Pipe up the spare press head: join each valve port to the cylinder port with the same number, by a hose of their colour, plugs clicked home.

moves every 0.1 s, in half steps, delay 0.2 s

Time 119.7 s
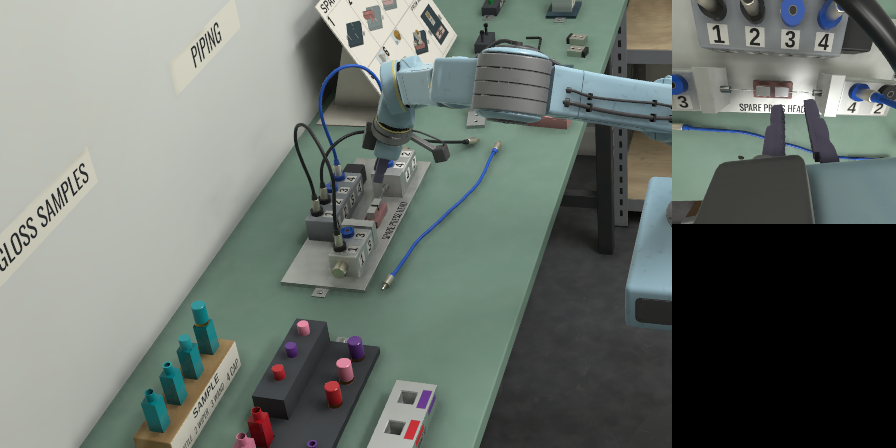C533 R484754670469594515505486599020e535677594

R560500545508476471500
R554498545506478473500
R550496550506478473500
R547494553506476473500
R541496554506476473500
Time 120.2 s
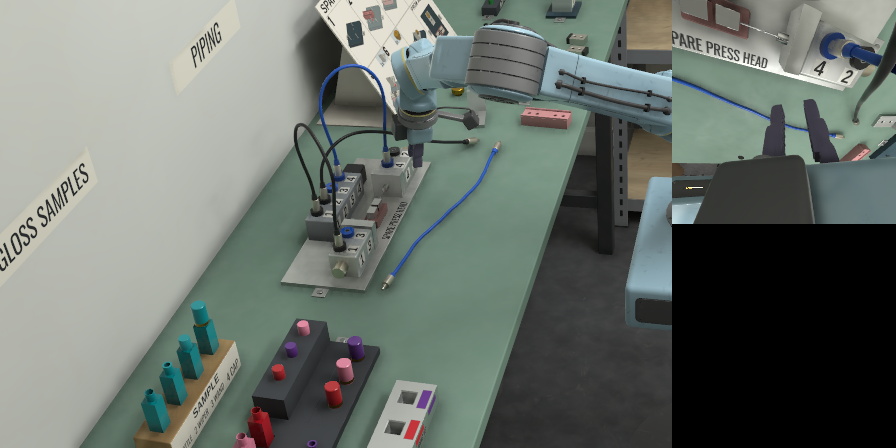C533 R501754681491598517479482596020e535673602

R540496555508476471500
R539498559508476471500
R536500563508476473500
R533506564508478473500
R530510561508478473500
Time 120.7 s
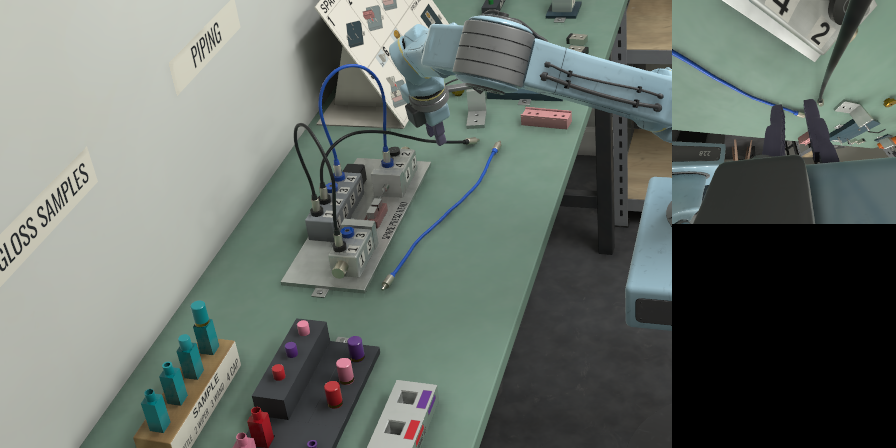C533 R512753697513596524454485587020e532674612

R528516560506478473500
R526520560506476473500
R523526550507478475500
R518530537506482479500
R512530522504488485500
